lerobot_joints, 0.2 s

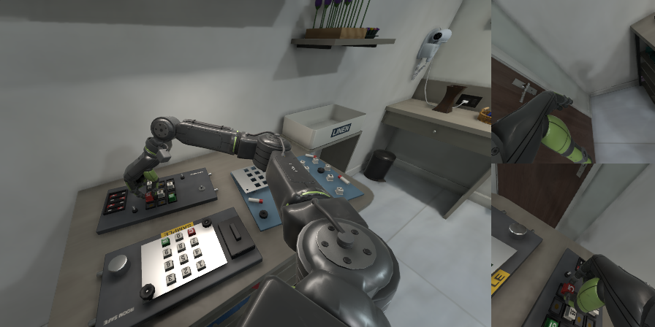R joints 80 50 -71 83 100 -68 -29, 555 -219 74, -1 1 -100, 53 85 0, 6, tips 15 31 124, 16 59 125, 7 45 63, -10 42 56, -22 42 51. L joints 20 87 19 110 87 -93 19, 386 445 226, 0 0 -100, -100 0 0, 96, tips 15 12 123, 21 -106 124, 4 -106 125, -13 -107 122, -28 -104 102. Torso joints 289. Base. Head -54 35. Camera 73 -70 475, 48 -66 -58, -81 -58 0
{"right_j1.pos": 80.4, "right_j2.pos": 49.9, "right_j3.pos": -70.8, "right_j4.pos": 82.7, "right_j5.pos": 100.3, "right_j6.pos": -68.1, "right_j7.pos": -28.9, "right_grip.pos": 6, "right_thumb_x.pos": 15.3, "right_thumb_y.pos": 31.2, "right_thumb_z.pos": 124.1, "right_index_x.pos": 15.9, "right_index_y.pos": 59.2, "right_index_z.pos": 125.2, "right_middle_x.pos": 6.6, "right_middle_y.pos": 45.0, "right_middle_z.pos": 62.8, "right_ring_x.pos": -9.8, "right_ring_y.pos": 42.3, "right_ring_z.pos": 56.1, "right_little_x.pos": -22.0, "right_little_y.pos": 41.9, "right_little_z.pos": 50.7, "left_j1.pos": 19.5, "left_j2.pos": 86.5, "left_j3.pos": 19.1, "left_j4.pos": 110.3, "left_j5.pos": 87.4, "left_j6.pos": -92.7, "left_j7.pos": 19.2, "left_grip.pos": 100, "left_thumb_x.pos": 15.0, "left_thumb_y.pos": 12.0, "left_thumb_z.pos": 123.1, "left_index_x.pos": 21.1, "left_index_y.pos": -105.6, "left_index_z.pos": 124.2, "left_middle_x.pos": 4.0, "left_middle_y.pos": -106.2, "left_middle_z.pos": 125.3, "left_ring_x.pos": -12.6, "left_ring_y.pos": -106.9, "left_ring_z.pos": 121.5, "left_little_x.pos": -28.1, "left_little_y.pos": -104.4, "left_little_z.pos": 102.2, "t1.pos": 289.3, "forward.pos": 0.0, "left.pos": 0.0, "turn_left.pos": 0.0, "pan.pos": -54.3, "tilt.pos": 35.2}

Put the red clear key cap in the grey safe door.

{"right_j1.pos": 78.7, "right_j2.pos": 48.6, "right_j3.pos": -71.2, "right_j4.pos": 81.1, "right_j5.pos": 98.8, "right_j6.pos": -65.9, "right_j7.pos": -29.7, "right_grip.pos": 0, "right_thumb_x.pos": 16.8, "right_thumb_y.pos": 42.4, "right_thumb_z.pos": 121.1, "right_index_x.pos": 17.2, "right_index_y.pos": 49.1, "right_index_z.pos": 122.2, "right_middle_x.pos": 6.5, "right_middle_y.pos": 45.0, "right_middle_z.pos": 62.7, "right_ring_x.pos": -9.9, "right_ring_y.pos": 42.1, "right_ring_z.pos": 56.2, "right_little_x.pos": -21.4, "right_little_y.pos": 41.3, "right_little_z.pos": 50.8, "left_j1.pos": 19.5, "left_j2.pos": 86.4, "left_j3.pos": 19.3, "left_j4.pos": 110.3, "left_j5.pos": 87.4, "left_j6.pos": -92.9, "left_j7.pos": 19.2, "left_grip.pos": 100, "left_thumb_x.pos": 15.0, "left_thumb_y.pos": 11.9, "left_thumb_z.pos": 123.1, "left_index_x.pos": 21.1, "left_index_y.pos": -105.6, "left_index_z.pos": 124.2, "left_middle_x.pos": 4.0, "left_middle_y.pos": -106.2, "left_middle_z.pos": 125.3, "left_ring_x.pos": -12.6, "left_ring_y.pos": -106.9, "left_ring_z.pos": 121.5, "left_little_x.pos": -28.2, "left_little_y.pos": -104.4, "left_little_z.pos": 102.2, "t1.pos": 289.2, "forward.pos": 0.0, "left.pos": -0.2, "turn_left.pos": 0.0, "pan.pos": -54.3, "tilt.pos": 35.2}
